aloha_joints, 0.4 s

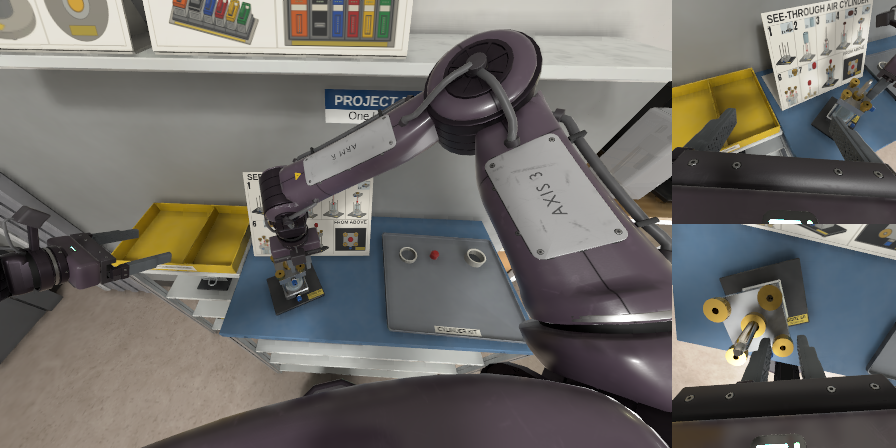R joints 114 0 -127 94 -52 21 -2, 450 23 172, 0 0 -100, 9 -100 0, 30. L joints 88 105 -92 121 -34 20 -107, 477 332 309, 61 -54 -57, -67 -75 0, 110. Torso joints 847. Base. Camera 131 -11 704, 64 -12 -76, -19 -98 0
[1.532, 1.836, -1.610, 2.118, -0.598, 0.341, -1.869, 1.00, 1.994, 0.002, -2.215, 1.647, -0.902, 0.371, -0.031, 0.27, 0.847, 0.000, 0.000, 0.000]

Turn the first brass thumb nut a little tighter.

[1.532, 1.835, -1.610, 2.118, -0.598, 0.340, -1.869, 1.00, 1.993, -0.003, -2.214, 1.643, -0.905, 0.375, -0.031, 0.01, 0.847, 0.000, 0.000, 0.000]
